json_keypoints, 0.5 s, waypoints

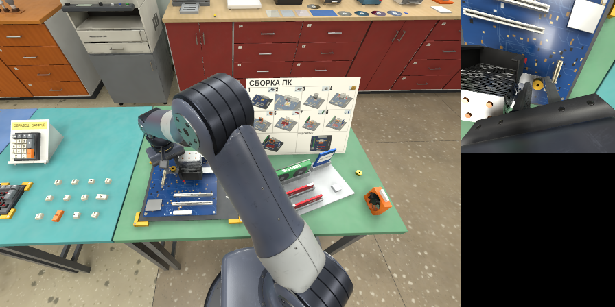R 442 365 59, 0 -1 -100, -51 86 -1, 29. Base. Head 0 52. Camera 16 155 688, 62 0 -79, 0 -100 0
{"arm": {"points": [442.0, 365.9, 179.4, 454.7, 343.8, 59.6, 429.4, 386.1, 59.2]}, "base": [0.0, 0.0, 0.000], "head": [-0.002, 0.907]}

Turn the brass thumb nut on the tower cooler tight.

{"arm": {"points": [442.2, 364.3, 179.7, 445.2, 354.6, 59.7, 438.7, 373.5, 59.7]}, "base": [0.2, 0.1, 0.000]}
